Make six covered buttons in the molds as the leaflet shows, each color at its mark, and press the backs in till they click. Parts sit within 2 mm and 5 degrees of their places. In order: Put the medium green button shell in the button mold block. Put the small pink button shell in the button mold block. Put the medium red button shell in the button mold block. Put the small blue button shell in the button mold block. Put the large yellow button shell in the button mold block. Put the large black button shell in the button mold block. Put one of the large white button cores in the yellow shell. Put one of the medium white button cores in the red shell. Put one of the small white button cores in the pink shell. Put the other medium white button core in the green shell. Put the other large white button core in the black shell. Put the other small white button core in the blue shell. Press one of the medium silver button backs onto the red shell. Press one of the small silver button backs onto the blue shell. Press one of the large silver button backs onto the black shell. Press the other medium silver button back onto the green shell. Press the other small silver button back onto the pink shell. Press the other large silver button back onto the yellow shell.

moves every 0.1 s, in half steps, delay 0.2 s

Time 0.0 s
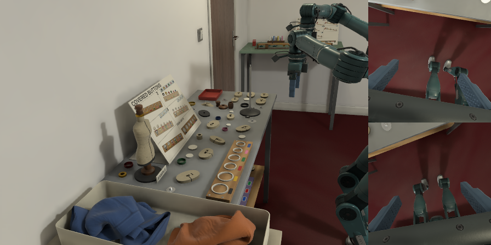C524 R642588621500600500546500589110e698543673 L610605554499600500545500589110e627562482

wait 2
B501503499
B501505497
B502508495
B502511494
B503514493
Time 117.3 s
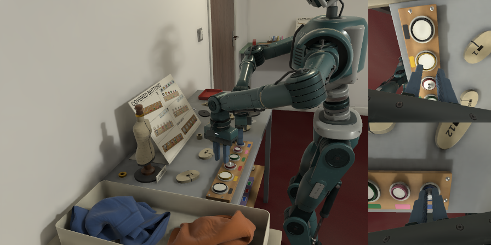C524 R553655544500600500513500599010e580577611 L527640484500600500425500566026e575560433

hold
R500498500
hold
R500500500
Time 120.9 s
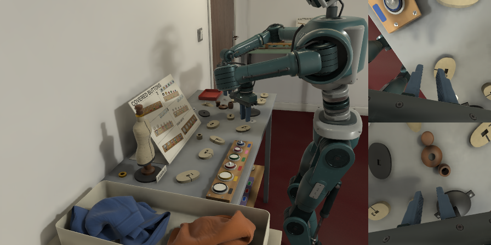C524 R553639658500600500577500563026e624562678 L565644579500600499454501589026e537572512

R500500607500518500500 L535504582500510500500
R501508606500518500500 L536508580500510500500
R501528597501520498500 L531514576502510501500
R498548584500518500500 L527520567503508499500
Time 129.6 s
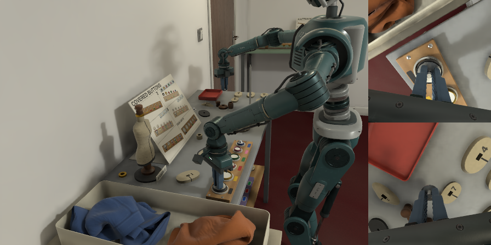C524 R554645699500600500593500538011e623568676 L522654467500600500455500590011e576561432

R500500496 L501500498
R500494478 L501494498
R500488455 L501486498
R501480427501498498500 L499478497
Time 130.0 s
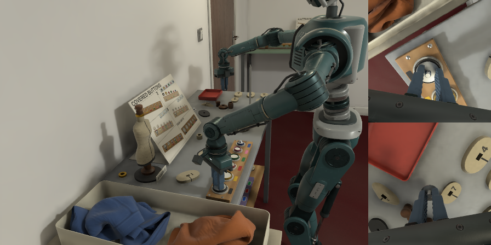C524 R554645699500600500593500538011e623568676 L522655467500600500455500590021e576561433

R501476404500496500500 L502478501
R502474394500496500500 L502474510
R501474391500496500500 L504470518
R500474393500496500500 L505468521
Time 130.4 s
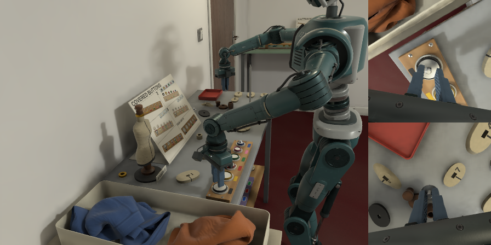C524 R554641685500600500592500539011e626565678 L522651467500600500455500589021e577560432

R502476394498496499500 L507470521500500500519
R502474394498496499500e479486492 L508476529
R500474393498496499500e472486488 L511484537
R500476393500496500500e463486484 L512488539
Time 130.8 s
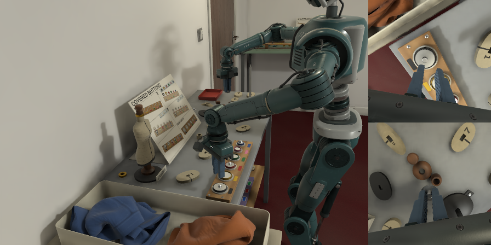C524 R554636662500600500591500542011e626562678 L523645471500600500455500589021e579560431

R500476393500496500500 L511488537
R500474393500496500500 L508490529
R500474393498496499500 L506492523
R502476394498496499500 L507494521
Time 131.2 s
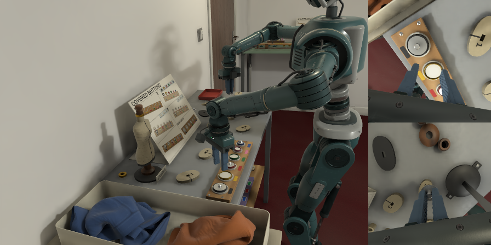C524 R555631639500600501590500544011e619559675 L525641479500600500455500589040e577560432

R500474393500496500500 L505494521
R501474391500494500500 L503496513
R501476395
R501480413
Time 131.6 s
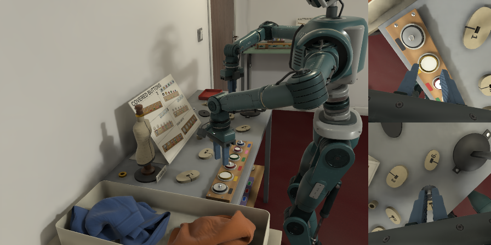C524 R555625616500600500588500547011e608558668 L527640484500600500455500589040e575560433

R501484436500498500500
R500492464
hold
hold
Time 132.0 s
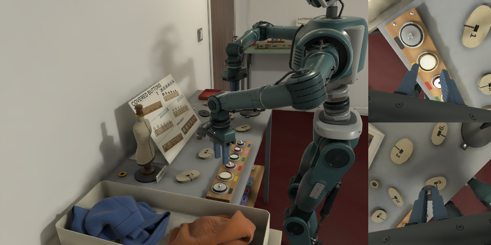C524 R555621597500600501587499549011e598556659 L527640484500600500455500589040e575560433

hold
hold
hold
B500501506
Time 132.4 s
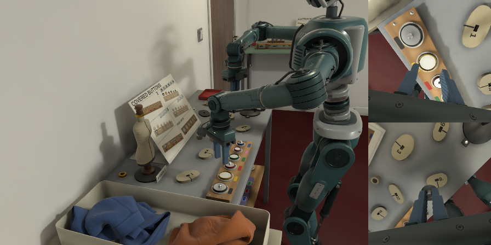C524 R555620596500600501587499549011e597556658 L527640484500600500455500589040e575560433

B501501517
B502502530
B503503542
B503505553
B503506561
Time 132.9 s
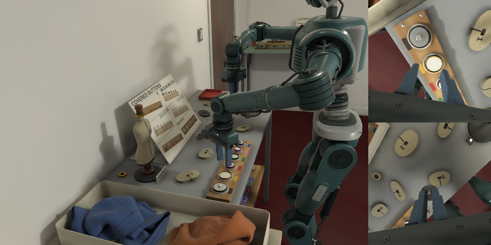C524 R553620591500600500585500553011e592556655 L529640479500600500451500587040e580560429

B504506568
B504506574
B504506578
B504507579
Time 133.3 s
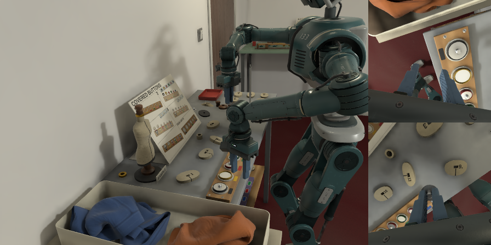C524 R545620573500600501574499567011e572556643 L541640458500600500437500577040e600560418

B505507578
B505506575
B504505570
B503505563
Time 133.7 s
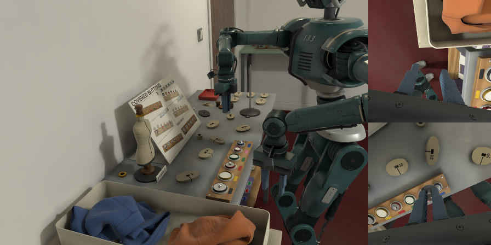C524 R539620547500600501557499582011e550556621 L563640434500600501421500561040e629560409

B503505554
B502504544
R500500500498500499500 B502503533
L499500502498500499500 B501502521
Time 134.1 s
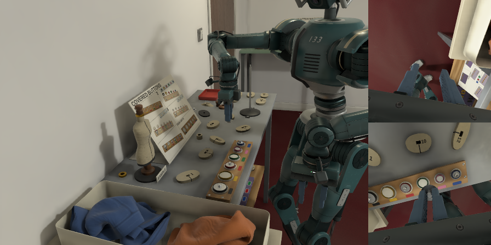C524 R539620525500600501540499592011e535556600 L584640419500600501411500545040e653560407

hold
hold
hold
hold
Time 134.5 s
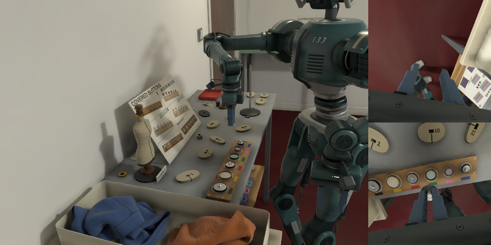C524 R541620517500600500534500594011e531556592 L592640414500600500408500538040e662560407

hold
R503516499
R505534498
R507556499
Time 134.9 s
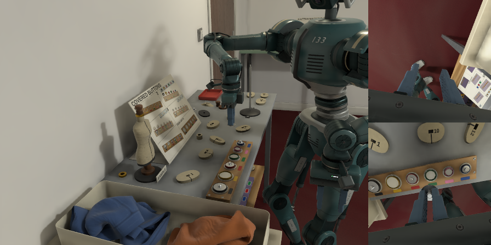C524 R540620517500600500534500594011e532556592 L592640415500600500408500539040e662560407

R507568499
R508576497
R505576498
R503564499
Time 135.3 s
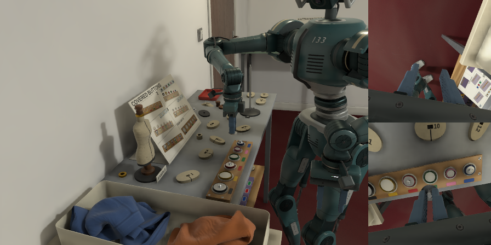C524 R542631517500600500534500594011e532562591 L592640415500600500408500539040e662560407

R503546499
R502524501
R500508500
hold
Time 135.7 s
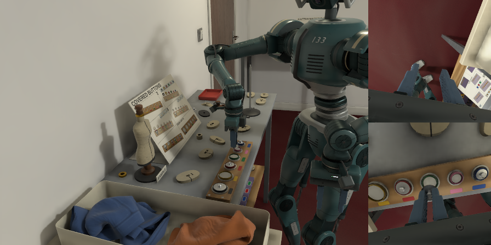C524 R543644517500600500534500594011e532569589 L592640415500600500408500539040e662560407

hold
R500524500
R498544499
R500544500
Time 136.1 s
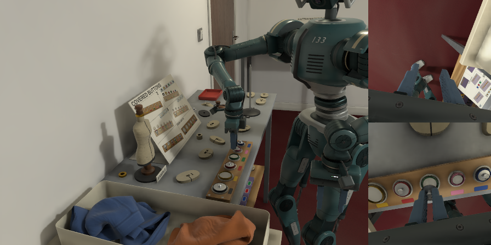C524 R543646517500600500534500594011e532570589 L592640415500600500408500539040e662560407

R500528500
R500516500
R498510499
R500512500
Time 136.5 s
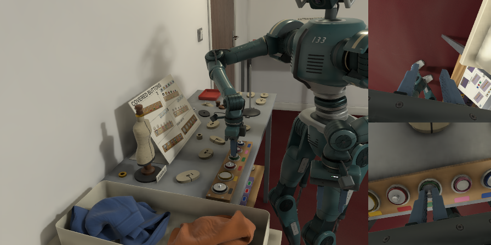C524 R543654517500600500534500594011e533574588 L592640415500600500408500539040e662560407

R500514500
R500520500
R500524500
hold
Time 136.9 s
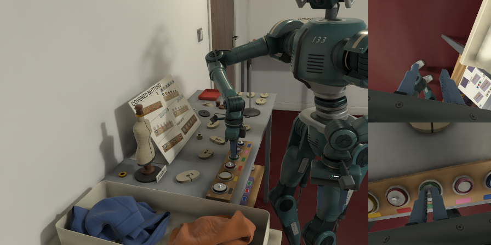C524 R543655517500600500534500594011e533575588 L592640415500600500408500539040e662560407

hold
R500510500
R500502500
R500494500
R500488500
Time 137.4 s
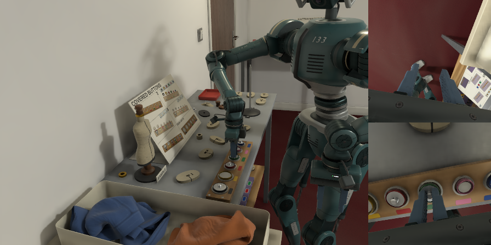C524 R543655517500600500534500594011e534575588 L592640415500600500408500539040e662560407

hold
hold
hold
hold
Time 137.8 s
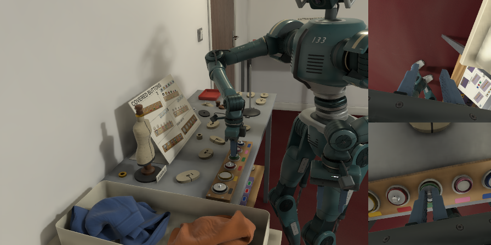C524 R543654517500600500534500594011e533574588 L592640415500600500408500539040e662560407

R500498500
hold
R499498502
hold
hold
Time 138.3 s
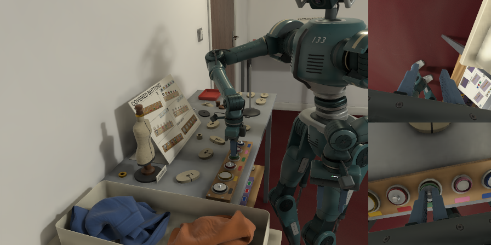C524 R543654517500600500534500594011e533574588 L592640415500600500408500539040e662560407

hold
R501506498
R501510498500500500510
hold
hold
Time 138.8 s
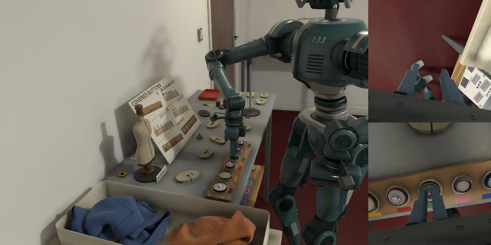C524 R543654517500600500534500594011e533574588 L592640415500600500408500539040e662560407

hold
R499496502
R498478504
R498458513
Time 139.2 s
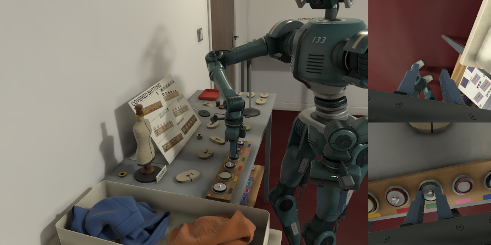C524 R543655517500600500534500594021e533575588 L592640415500600500408500539040e662560407

R492452543
R485460580500500500505
R483478601e506470599
R484492608
